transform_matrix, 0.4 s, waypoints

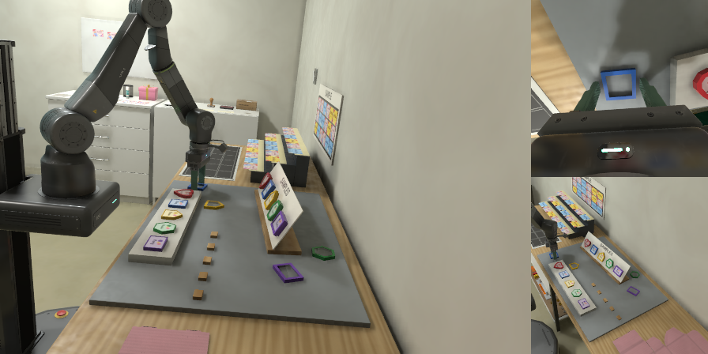R 410 216 27, 0 0 -100, -17 -99 0, 69. Base. Camera 597 -1148 487, 3 96 -29, 99 0 10
matrix: 0.986 -0.168 0.004 0.410 -0.168 -0.986 0.001 0.216 0.004 -0.002 -1.000 0.027; gripper: 0.069
base: 0.000 0.000 0.000

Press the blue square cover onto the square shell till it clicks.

matrix: 0.987 -0.159 0.003 0.410 -0.159 -0.987 0.001 0.216 0.003 -0.001 -1.000 0.027; gripper: 0.044
